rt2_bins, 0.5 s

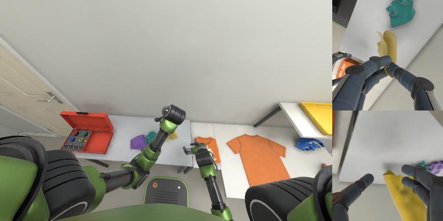R 381 -135 142, 36 44 -82, -63 77 14, 46, tips 0 -32 145, 12 31 146, -12 31 147. L 462 20 322, 7 -1 -100, 89 45 6, 0, tips 0 5 145, 12 -2 147, -12 -3 147. Base. Camera 105 5 951, 59 5 -81, 8 -100 0

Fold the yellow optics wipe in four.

0 128 128 128 128 128 128 162 128 128 128 128 128 128 128 128 128 128 128 128 128 128 128 255 128 128 128 128 128 128 128 128 128 128 128 128
